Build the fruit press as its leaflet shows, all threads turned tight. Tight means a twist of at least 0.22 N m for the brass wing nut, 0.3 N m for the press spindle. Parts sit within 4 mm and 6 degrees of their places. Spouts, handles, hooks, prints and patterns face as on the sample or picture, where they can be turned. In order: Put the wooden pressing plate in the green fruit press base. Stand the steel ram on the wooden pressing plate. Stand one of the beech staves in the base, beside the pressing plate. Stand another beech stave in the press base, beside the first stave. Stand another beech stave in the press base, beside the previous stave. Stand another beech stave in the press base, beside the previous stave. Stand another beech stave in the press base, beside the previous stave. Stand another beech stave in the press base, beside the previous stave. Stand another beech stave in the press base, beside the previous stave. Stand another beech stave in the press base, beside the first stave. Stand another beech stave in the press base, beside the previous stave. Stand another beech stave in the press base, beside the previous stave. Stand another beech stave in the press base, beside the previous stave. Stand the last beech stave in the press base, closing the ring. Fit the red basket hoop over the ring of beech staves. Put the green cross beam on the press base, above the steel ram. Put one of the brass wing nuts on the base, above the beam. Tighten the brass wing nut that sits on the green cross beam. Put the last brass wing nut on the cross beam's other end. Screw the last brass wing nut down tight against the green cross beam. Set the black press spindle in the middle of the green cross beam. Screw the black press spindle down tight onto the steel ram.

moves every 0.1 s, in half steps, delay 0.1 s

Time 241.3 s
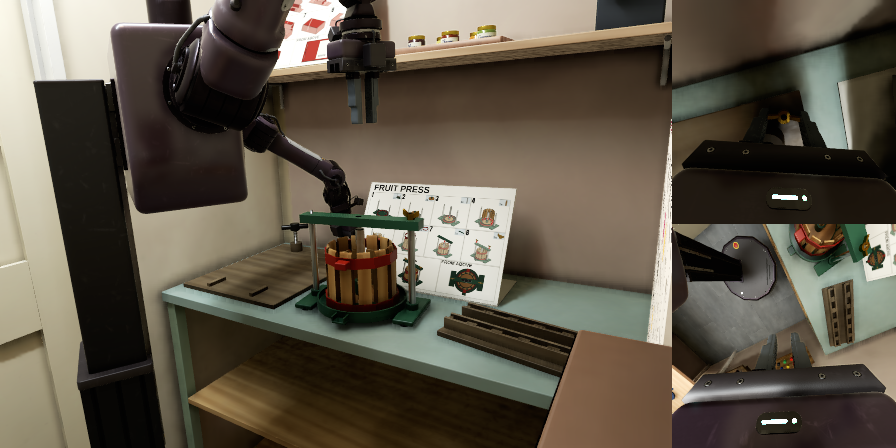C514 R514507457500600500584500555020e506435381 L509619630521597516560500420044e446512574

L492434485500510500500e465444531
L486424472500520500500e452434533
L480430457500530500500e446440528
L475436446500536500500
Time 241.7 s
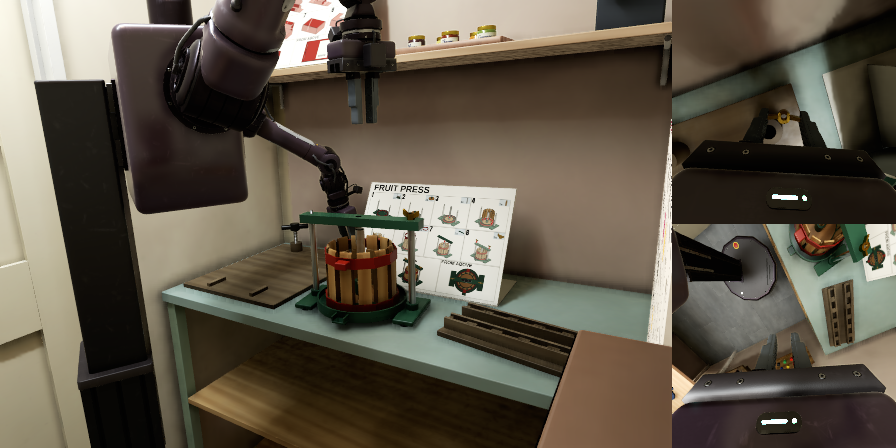C514 R513507457500600500584500555020e506435380 L506604625523596513548500412044e434498582

L474442438499538502500
L473448436499536502500
L476450435500536500500
L476450435500536500500
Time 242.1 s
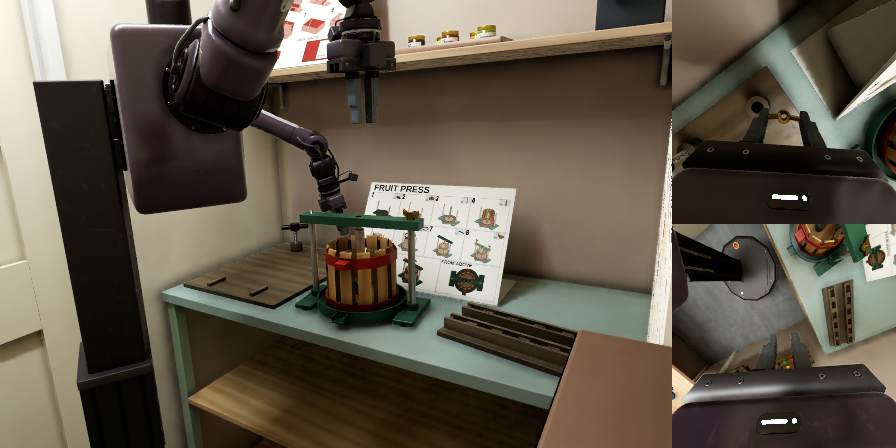C514 R514507457500600500584500555020e506435381 L501593611526596506522500402044e420490585

L477448433500536500500
L478448431499536502500
L480446432499536502500
L484446437500536500500
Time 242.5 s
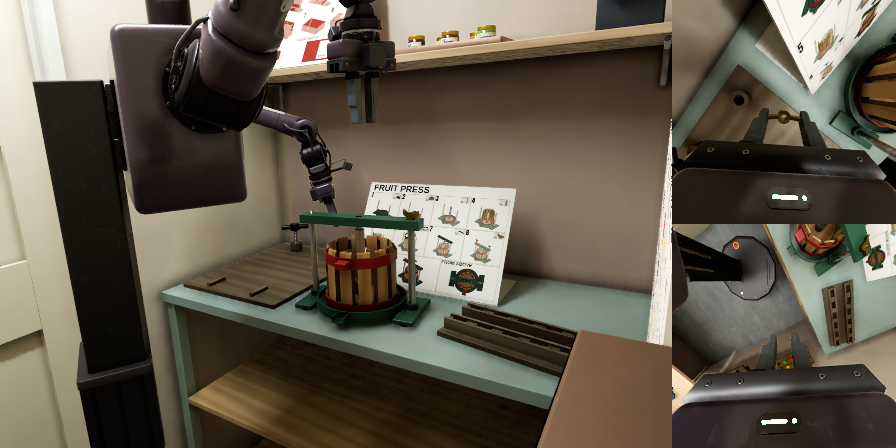C514 R513507457500600500584500555020e506435381 L496582597526597499494501400044e410487585

L487444436498536499500
L489444435499536502500
L491442436499536502500e496482498
L491442436500536500500e495480497
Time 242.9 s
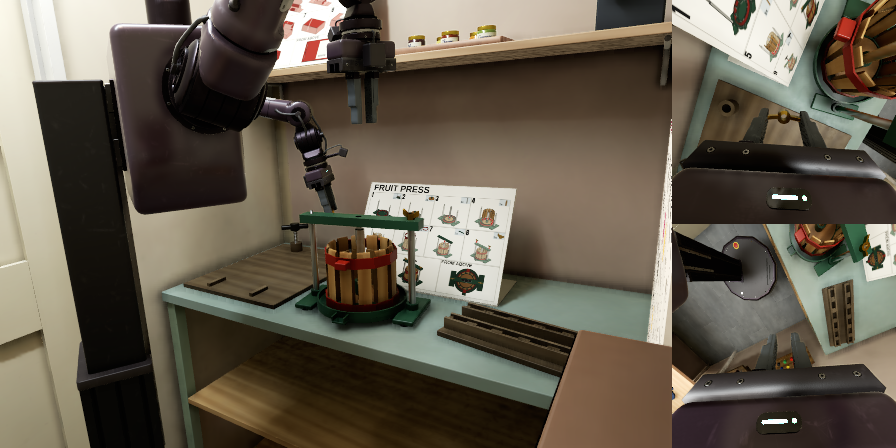C514 R514507458500600500584500555020e506435381 L494570584525597492467500406044e405484584

L490446433500536500500
L488450430500534500500
L484452428500536500500
L481464426499536502500
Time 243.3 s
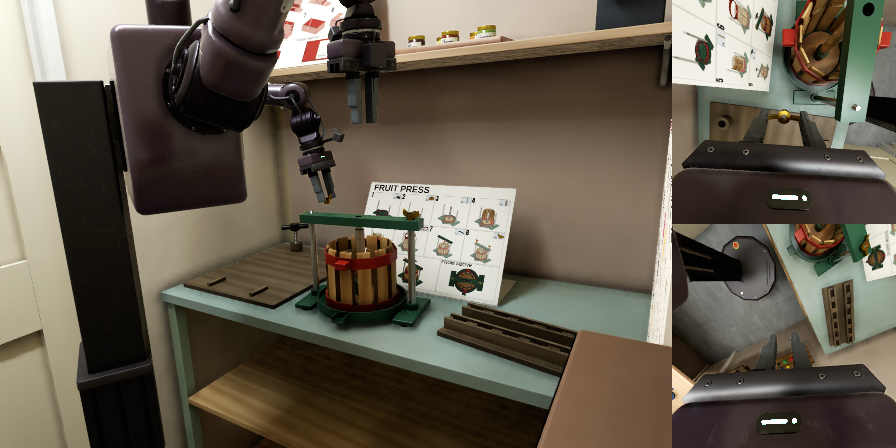C514 R514507457500600500584500555020e506435381 L491559569522597486443501418044e403482584

L476476423499536502500
L470488420500536500500
L467498423498534499500
L469508436498530499500
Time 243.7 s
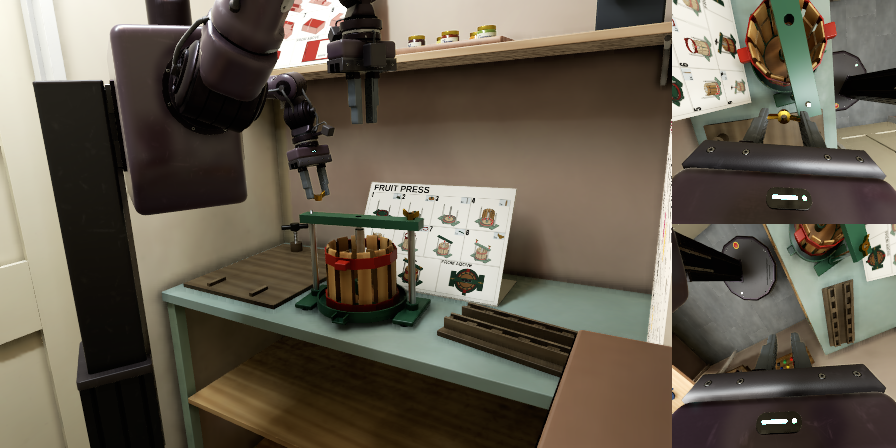C514 R514507457500600500584500555020e506435381 L485556552517597480423500436044e402482583

L476512451500524500500
L487510473
hold
hold
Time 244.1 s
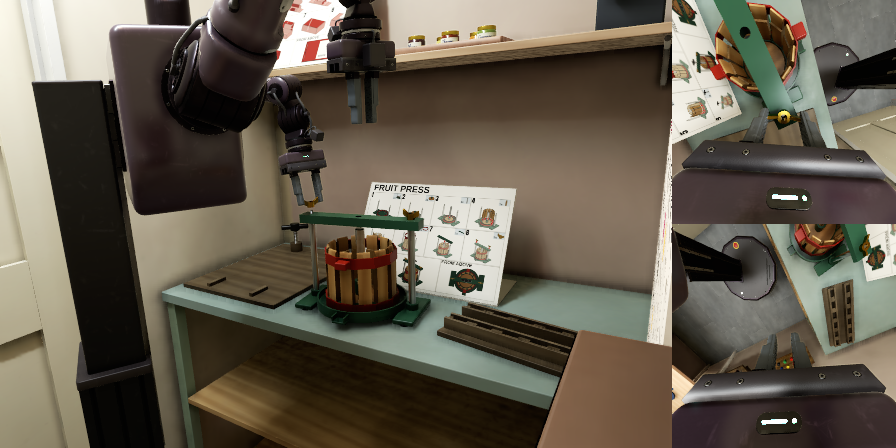C514 R514507457500600500584500555020e506435381 L482558546515597479417500445044e403482584

hold
hold
L497496496500502500500
L496500498
L500508500
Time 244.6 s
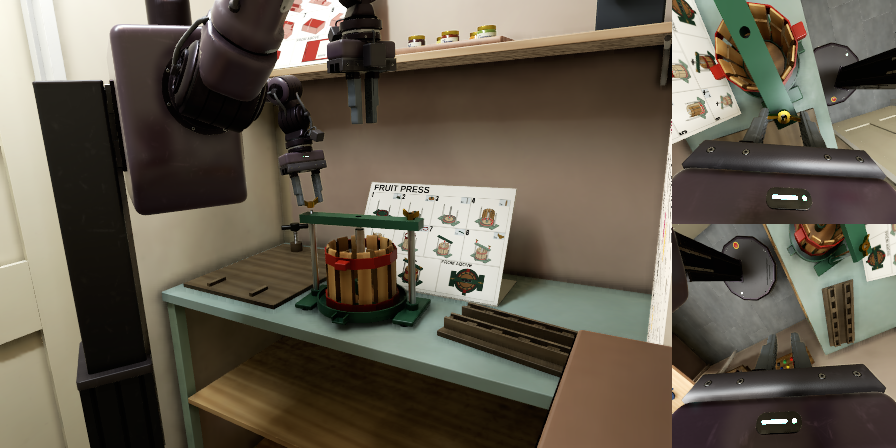C514 R514507457500600500584500555020e506435381 L482558546514597478416500446044e402482584

L500512500
L498510499
L499506497500498500500
hold
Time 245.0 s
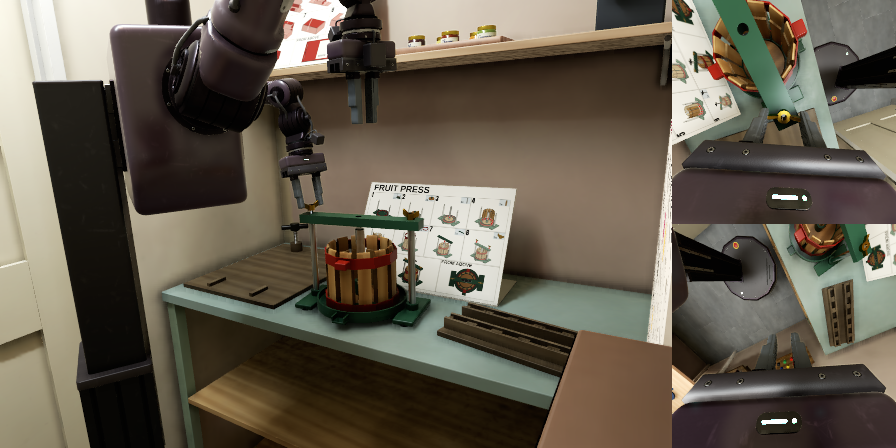C514 R514507457500600500584500555020e506435381 L482560547514597478416500445044e403482584

L497502496500508500500
L497502496500524500500e515486501
L497502496500536500500
L497502496500540500500
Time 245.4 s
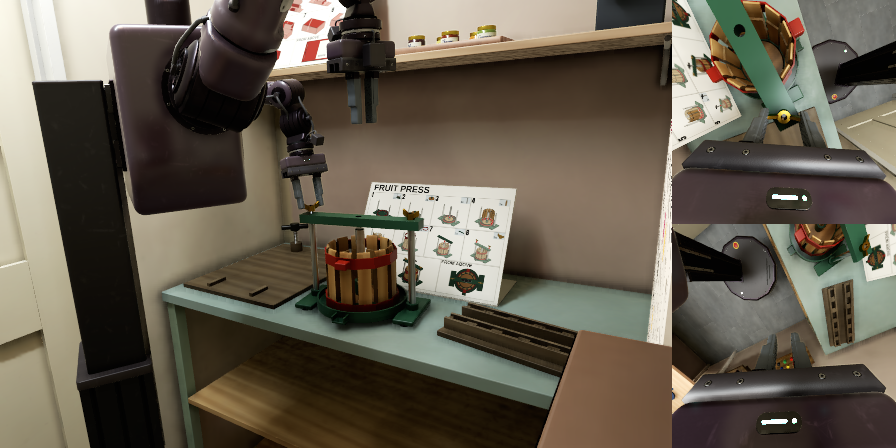C514 R513507457500600500584500555020e506435381 L482560546512597477411500455044e405480584

L497502496500540500500
L496502495500540500500
L497502496500532500500
hold
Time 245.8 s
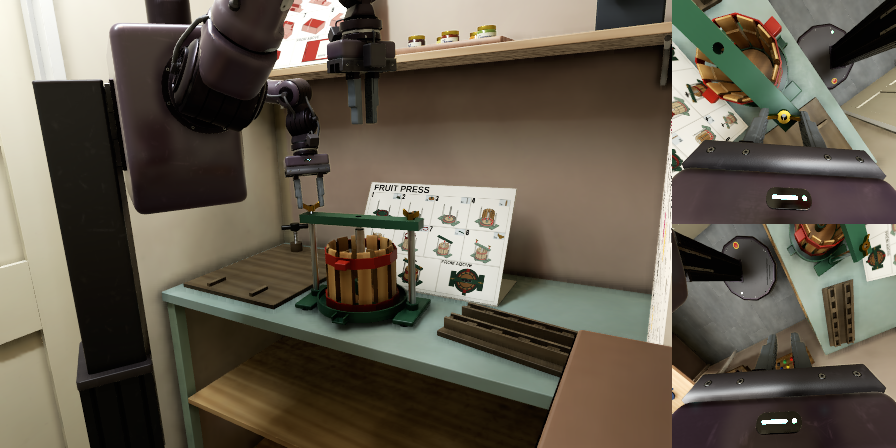C514 R514507457500600500584500555020e506435381 L482560546504597474402500483044e410479584

hold
hold
L497498496
L497494496
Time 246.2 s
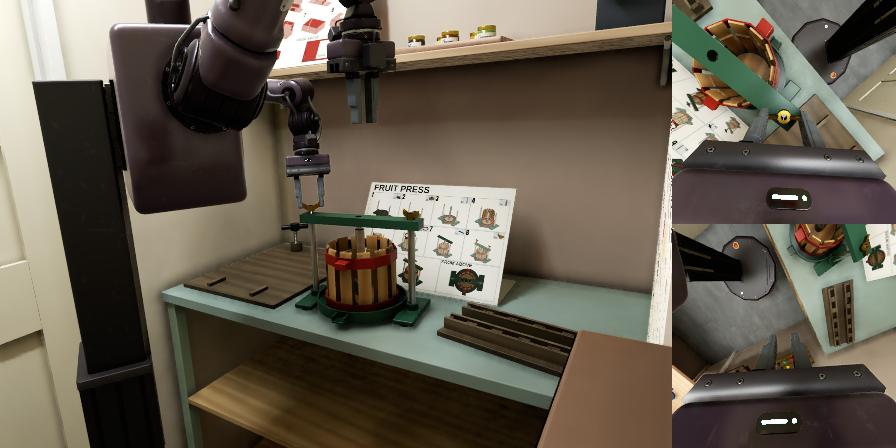C514 R514507457500600500584500555020e506435381 L482560546504597474401500486044e410479584

L497492496
hold
hold
L497492496500502500514
hold
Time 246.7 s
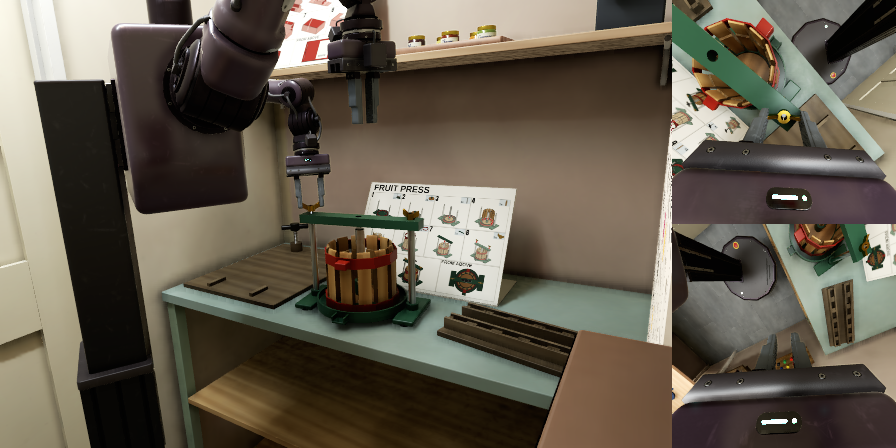C514 R514507458500600500584500555020e506435381 L482560546504597474401500486044e410479584

L497492496500500500500
hold
hold
hold
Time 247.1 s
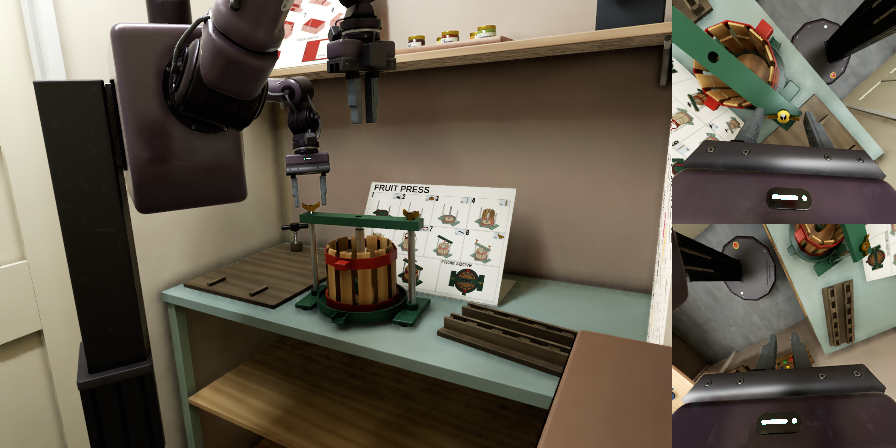C514 R513507457500600500584500555020e506435381 L482559546504597474401500486058e409479584

hold
hold
hold
hold
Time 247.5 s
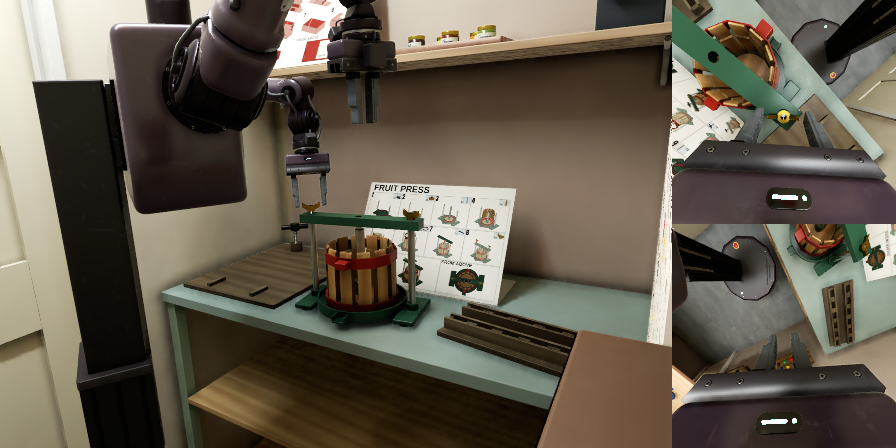C514 R514507458500600500584500555020e506435381 L482560546503597474401500486058e410479584

L496500498515500501500
L498502499529500504500
L499504497534500505500e553468494
L499504497532508504500e553458490
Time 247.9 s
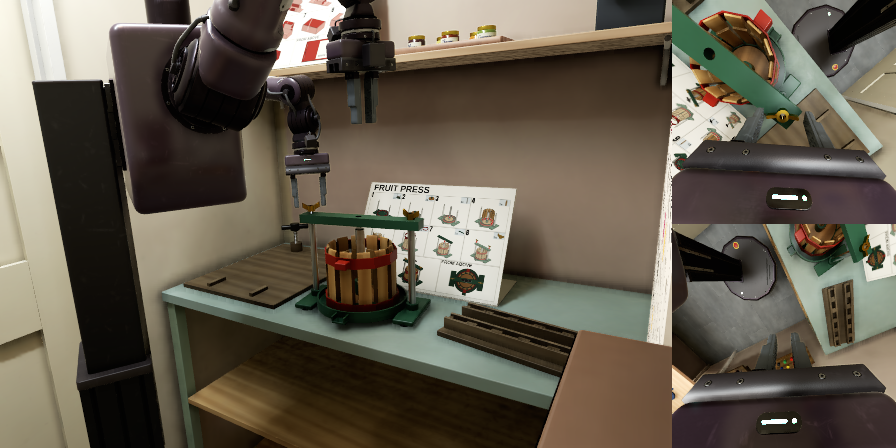C514 R513507458500600500584500555020e506435381 L482560547502599488401500486058e417475583

L498500499521544500500e539462487
L498498499507580499500
L496498500500598500500
L496500500500602500500e505490496
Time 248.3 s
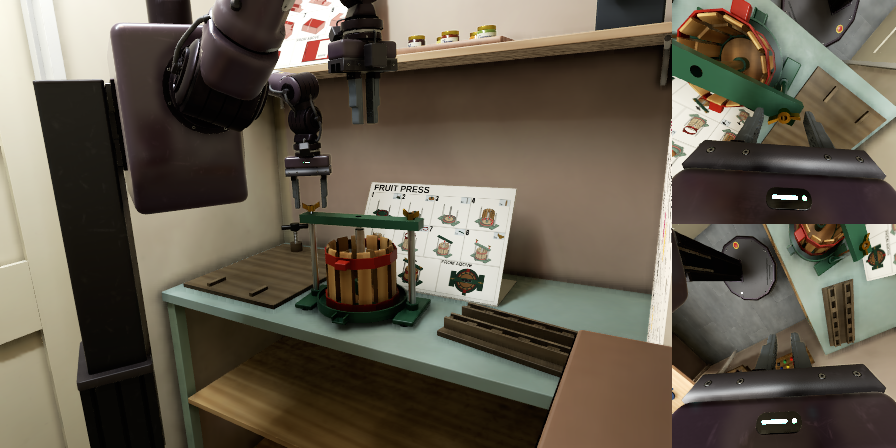C514 R514507457500600500584500555020e506435381 L482561546500600500404500527058e421470582

L498500499500602500500
L499498497500602500500
L499498497500602500500e504492497
L503498495500596500497
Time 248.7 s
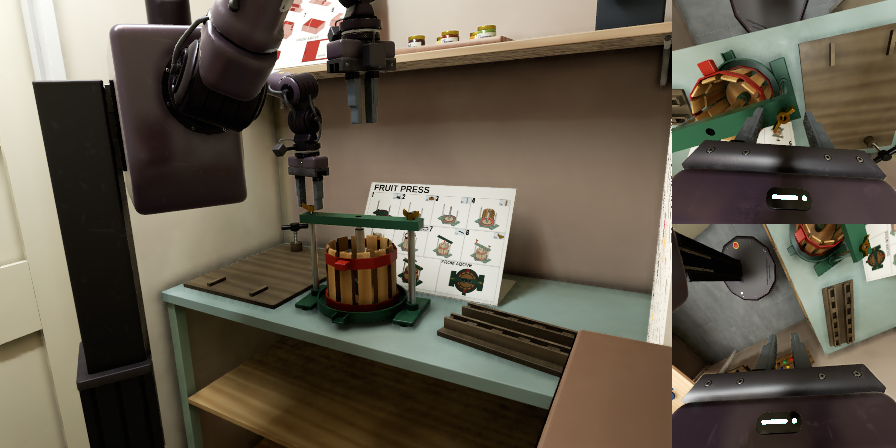C514 R514507457500600500584500555020e506435381 L482561547500600500451500587058e421468581

L529490484500556500500
L552484471500514500500
L543490455500494500500
L519496444500490500500e545486483
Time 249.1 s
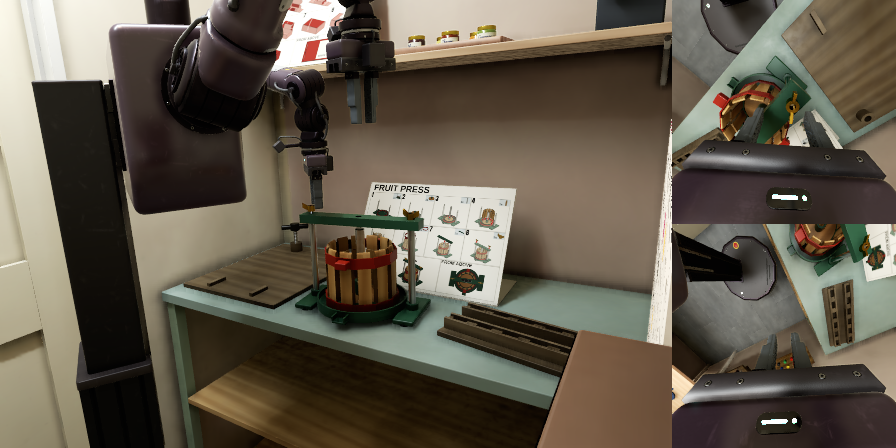C514 R513507457500600500584500555020e506435381 L489559543500600500482500598055e432464578

L483498448499490497500e516492491
L453498456499490497500
L435498481500490500500
L434500508500492500500
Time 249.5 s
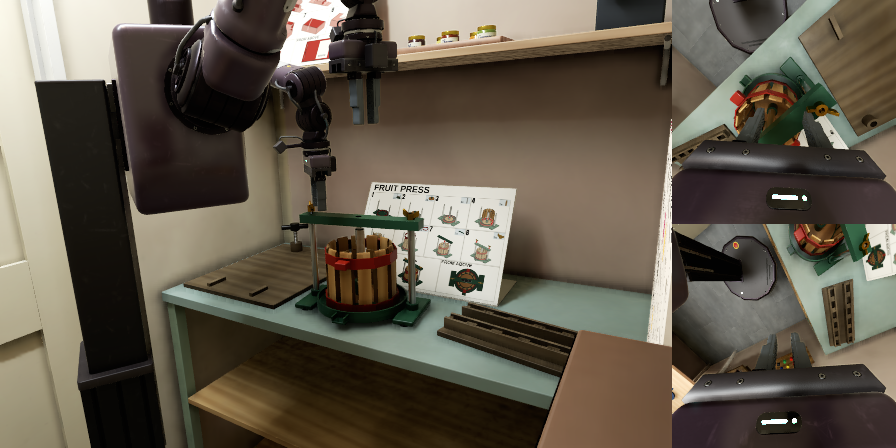C514 R514507457500600500584500555020e506435380 L485559533500600500475500597055e430464578

L457500534500492500500
L484500551499490502500
L517500552499490502500
L544500544500490500500
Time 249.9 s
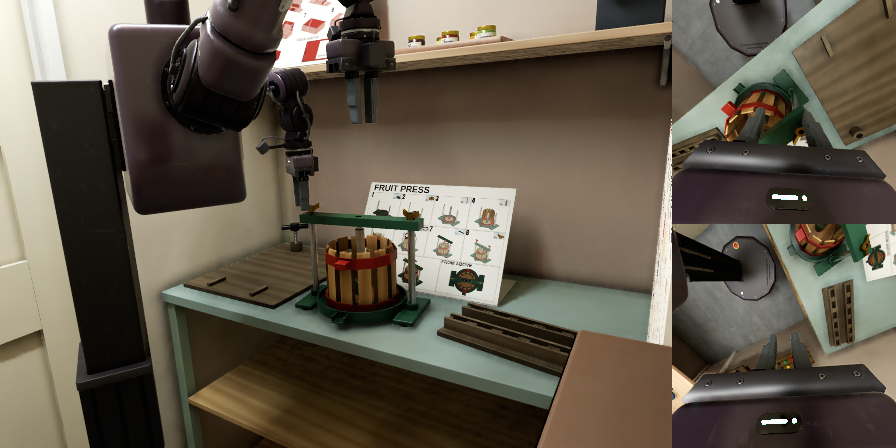C514 R513507457500600500584500555020e506435381 L478559540500600500469500595054e421468581

L562500520502492501500e550484488
L565500494502492501500e567480481
L548498467501492498500e560486482
L520498450501492498500e544492485
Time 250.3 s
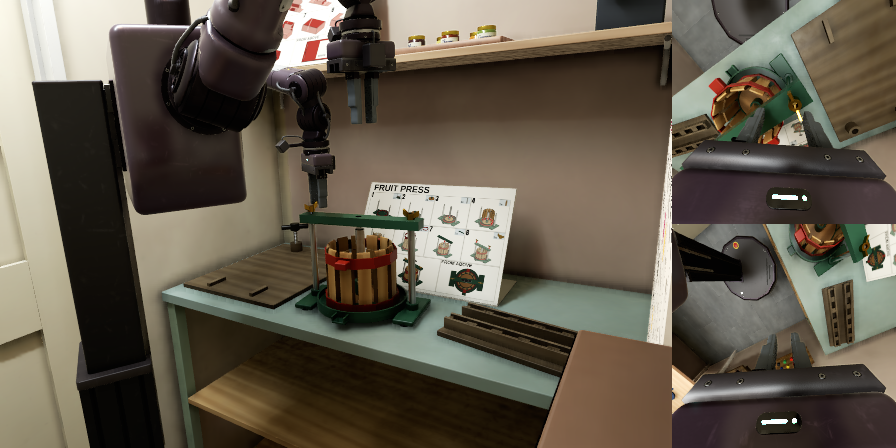C514 R514507458500600500584500555020e506435381 L491559544499600500462500593055e432465578

L485498444501492498500e519496494
L456498451500492500500e496500503
L440498477500490500500e471506512
L437498503500490500500e452510517
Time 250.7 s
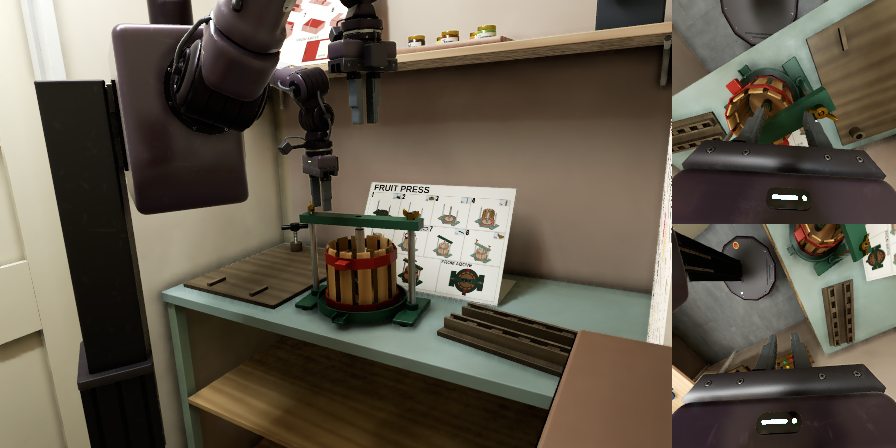C514 R514507457500600500584500555020e506435381 L487559533500600500457500590055e432465578

L454500530500492500500e445514518
L481502549500492500500e454516514
L514502555499490502500e480510507
L541500550500490500500e513500498
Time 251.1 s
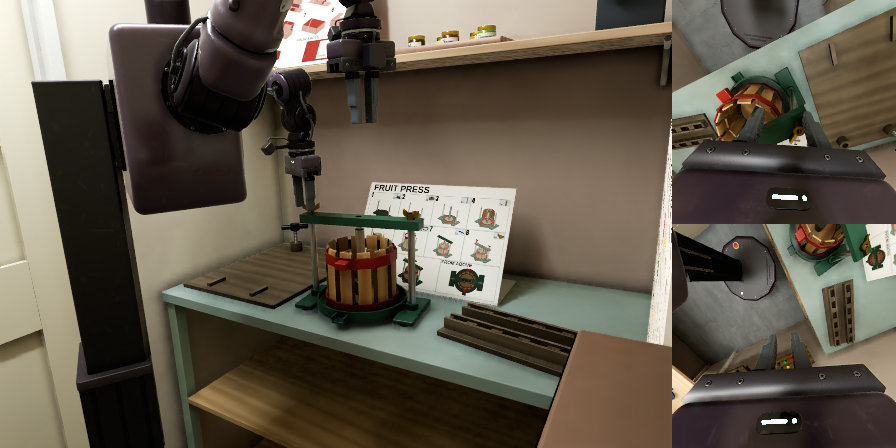C514 R513507457500600500584500555020e506435381 L479559541500600500450500587054e422468581

L558500527500492500500
L564498500500492500500
L548498469501492498500
L521498448503492499500
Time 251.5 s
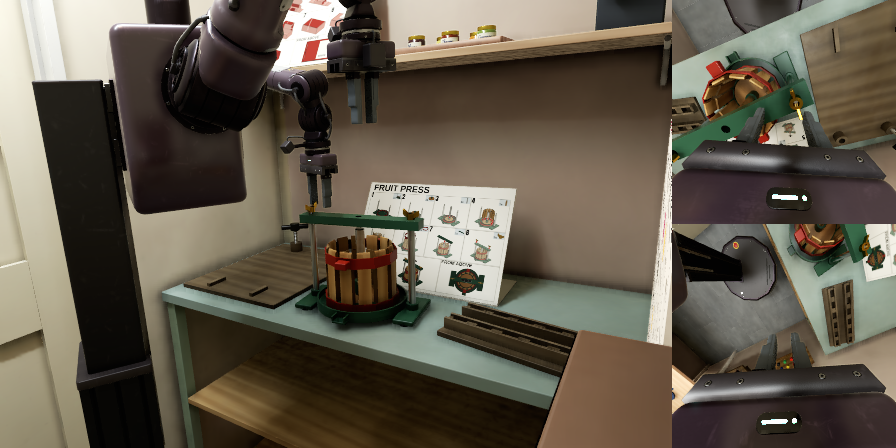C514 R514507458500600500584500555020e506435381 L491559545500600499444500583055e432466579

L488496441501492498500
L460498447500492500500
L443498471500490500500
L437498498500490500500e457506513
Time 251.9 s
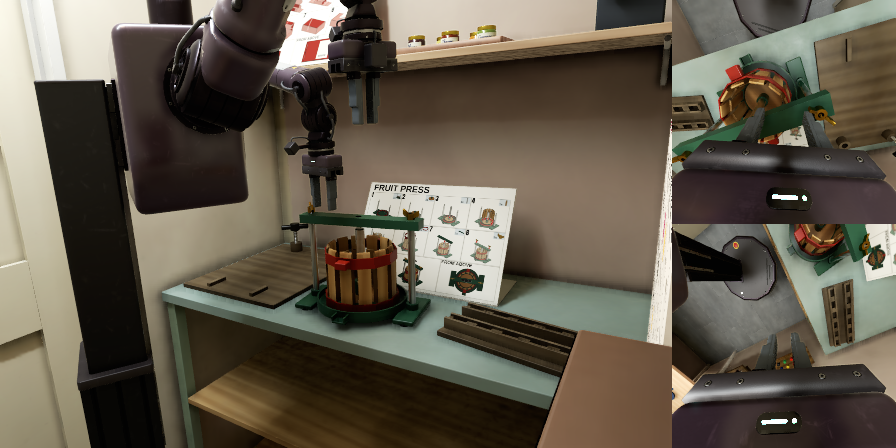C514 R514507457500600500584500555020e506435381 L488559534500600500440500580054e433466578

L454500527498492499500e445506514
L476502548499492502500e451510515
L509500559499490502500
L539500555500490500500
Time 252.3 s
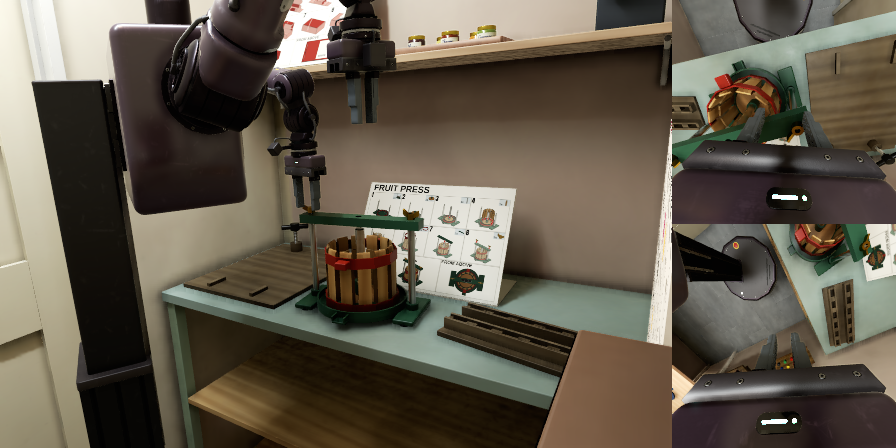C514 R513507457500600500584500555020e506435381 L481559541500600500434500575054e423468581

L557500533502492501500
L561500505502492501500
L546498473501492498500
L523496449501492498500
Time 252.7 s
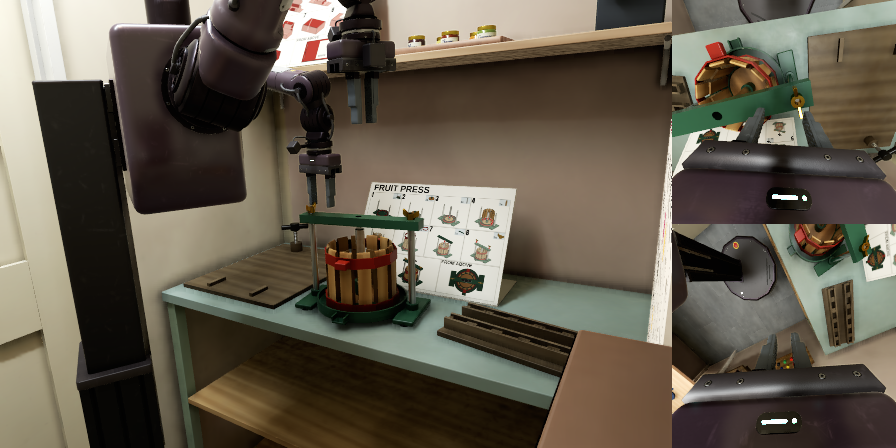C514 R514507458500600500584500555020e506435381 L492560547499600500429500570055e432467579

L492496439501492498500
L465498443500490500500e509494496
L447500464500490500500e484498505
L442500494500492500500
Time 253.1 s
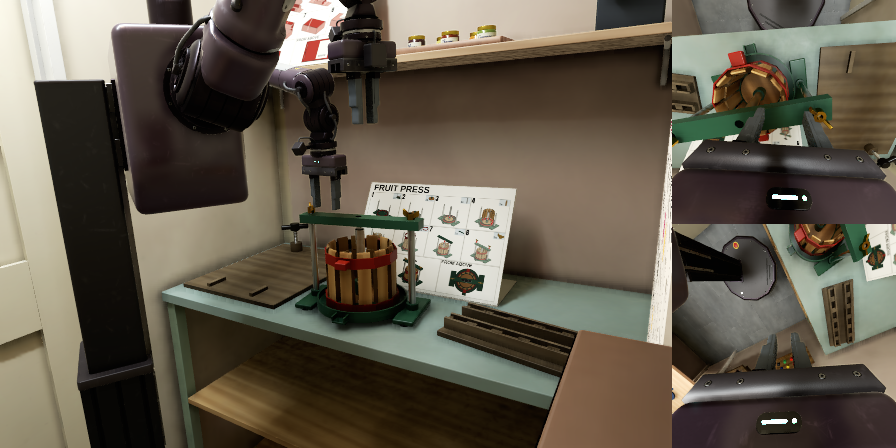C514 R514507457500600500584500555020e506435381 L490560535500600500425500566054e434466578

L454500527498492499500
L472500551498490499500
L502500560499490502500
L530500557501492503500
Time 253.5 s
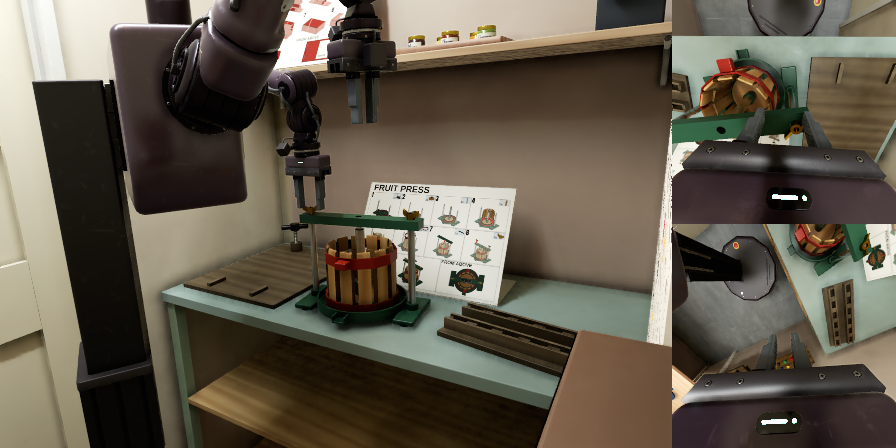C514 R513507457500600500584500555020e506435381 L482560542501600500420501560054e423470581

L553500537502492501500
L558500511501492498500e549486485
L547498476501492498500
L527496451501492498500
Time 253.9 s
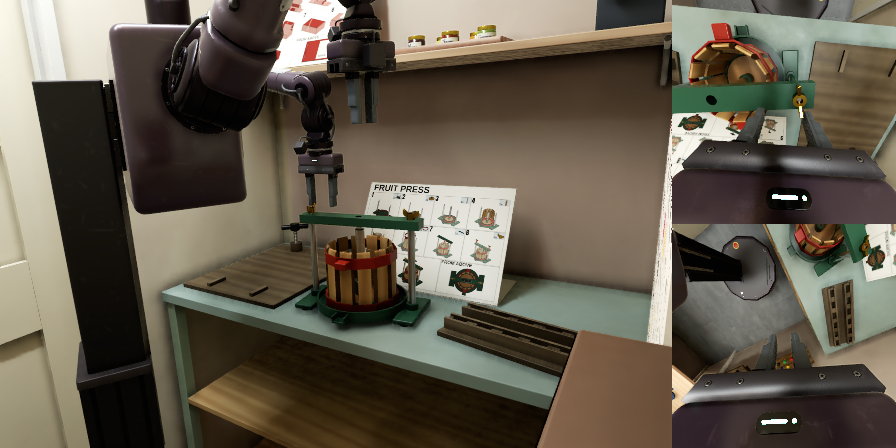C514 R514507458500600500584500555020e506435381 L493560548500600500416500555055e431467579

L497496439501490498500
L471498441500490500500
L451498460500492500500
L442500489500492500500
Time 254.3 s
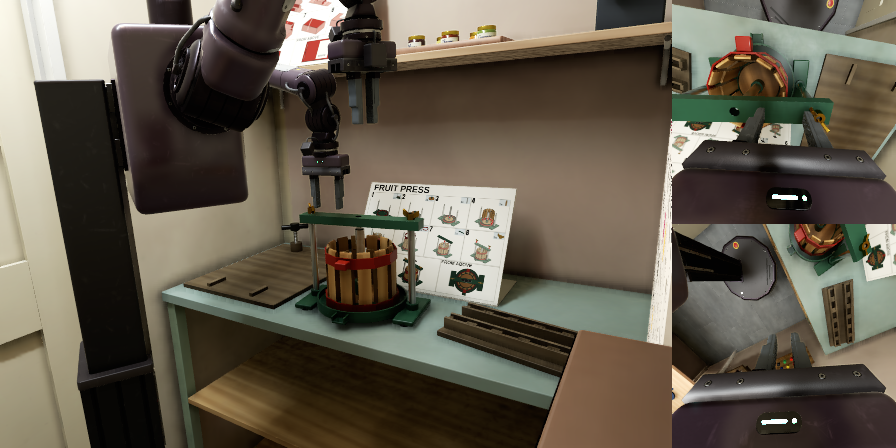C514 R514507457500600500584500555020e506435381 L491560537500600500413500549054e434467579

L454500523500490500500
L469500549500490500500
L497500564500492500500
L525500563499492502500e495500502
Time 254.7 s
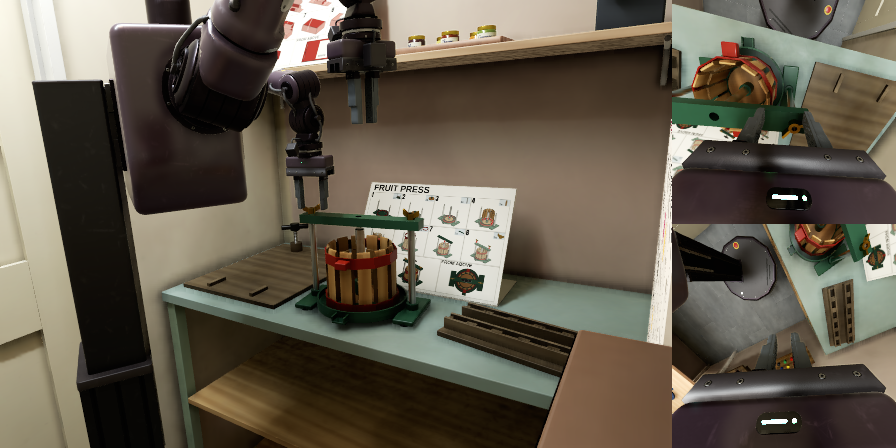C514 R513507457500600501584500555020e506435381 L483560543501600500410501543054e423471582

L545500543499492502500e527490492
L557500512500492500500
L549498476503492499500
L530498453503490499500
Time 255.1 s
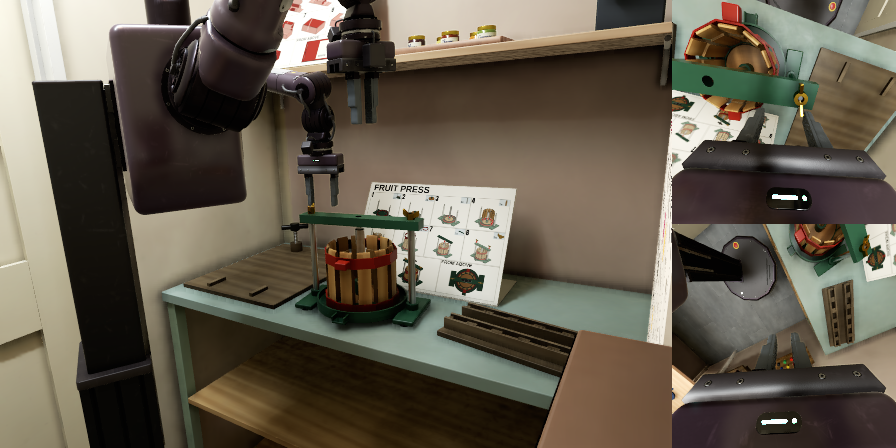C514 R514507458500600500584500555020e506435381 L493560550500600499407500537055e431469580

L499498443501490498500
L474494447499492497500
L461480475e482488499
L462470507e464472499
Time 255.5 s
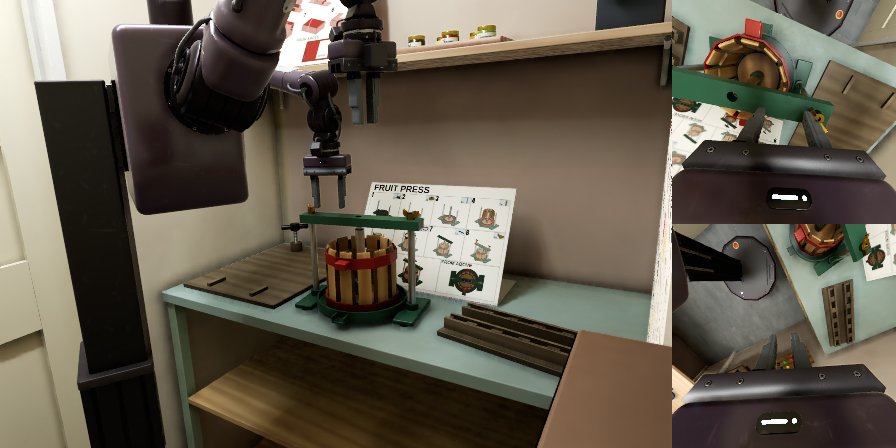C514 R514507457500600500584500555020e506435381 L492560540501600500405501532054e432467579

L476478514
L491492504499500502500
hold
hold
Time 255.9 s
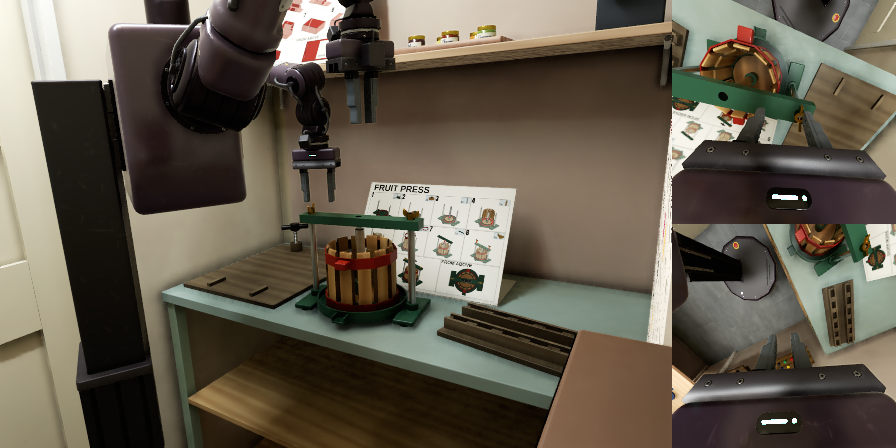C514 R513507457500600500584500555020e506435381 L488556542500600500405500531055e429465579

hold
L496498498
L494498499
L495498502
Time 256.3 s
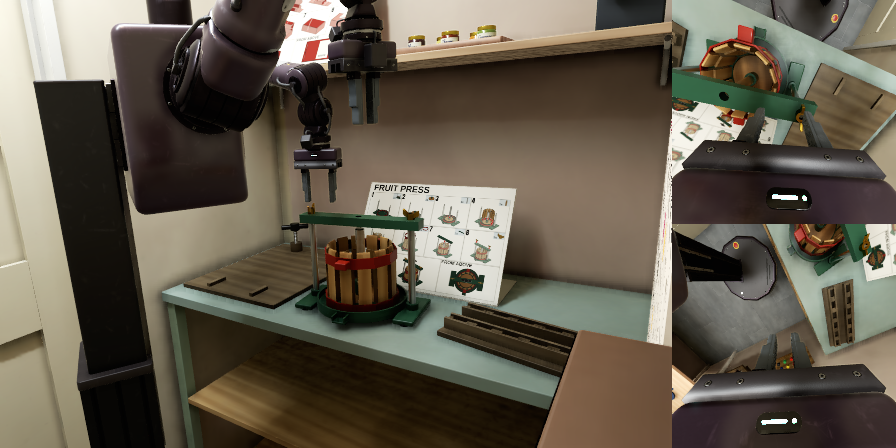C514 R514507457500600500584500555020e506435381 L488556542500600500405500531055e428465579

hold
hold
hold
hold
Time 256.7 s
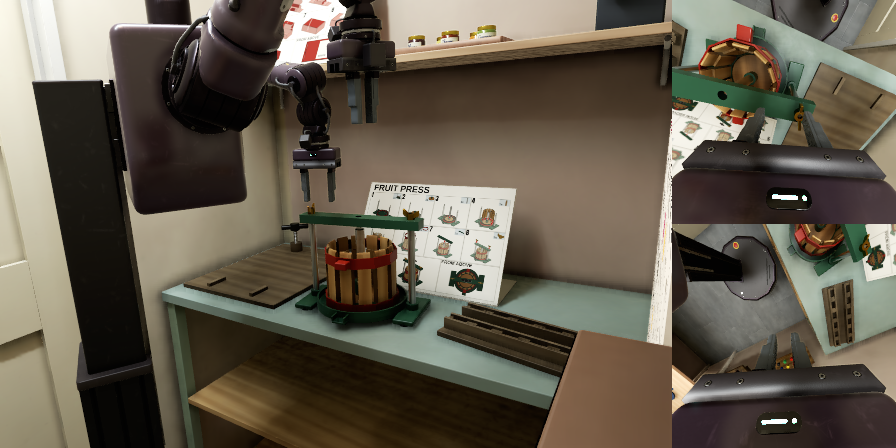C514 R514507457500600500584500555020e506435381 L488556542500600500405500531055e428465579

L471510516500500500483
L451522532
L462532525
L485534510
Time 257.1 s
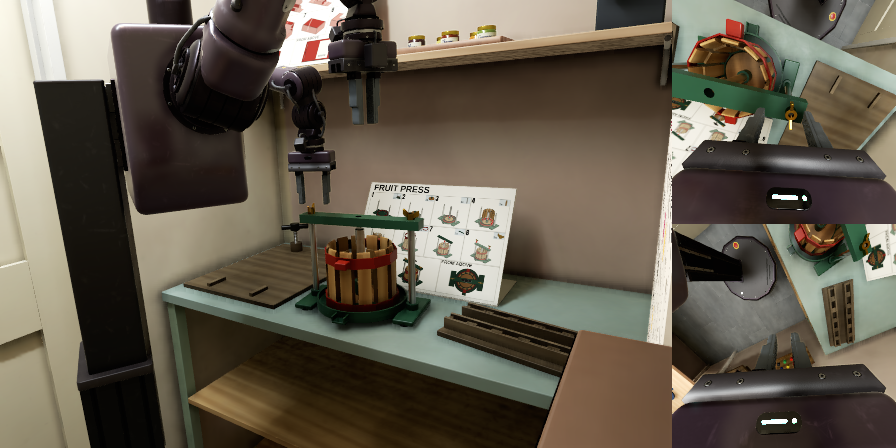C514 R514507457500600500584500555020e506435381 L482559546500600500405500531051e420469582

L497522501
L502506496
hold
L500498496501500498462
